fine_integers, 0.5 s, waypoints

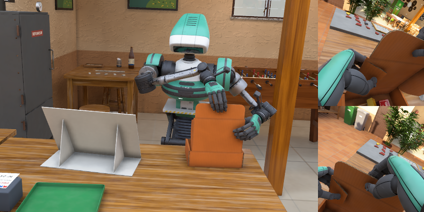R 551 223 1063, 19 34 -92, 92 26 29, 0, tips 15 39 124, 21 53 125, 3 51 125, -13 50 121, -28 50 109. L 532 283 961, 23 -86 -46, -97 -25 -1, 10, tips 15 -38 122, 21 -62 124, 4 -64 124, -13 -62 122, -27 -64 109. Base. Camera 2055 234 1461, -95 -19 -26, -21 98 4
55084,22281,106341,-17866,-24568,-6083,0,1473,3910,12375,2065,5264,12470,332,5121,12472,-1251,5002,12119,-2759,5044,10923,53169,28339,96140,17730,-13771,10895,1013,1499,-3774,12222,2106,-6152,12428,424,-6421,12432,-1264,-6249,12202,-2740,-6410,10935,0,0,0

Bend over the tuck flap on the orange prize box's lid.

55015,22284,106418,-17901,-24547,-6097,23,1582,5919,11571,2012,4301,12071,396,4641,12239,-1237,4703,12015,-2621,4934,10893,53131,28282,96315,17731,-13770,10902,29,1604,-4641,11958,2013,-5586,12353,425,-6069,12425,-1270,-5853,12121,-2743,-6178,10935,0,-6,-2
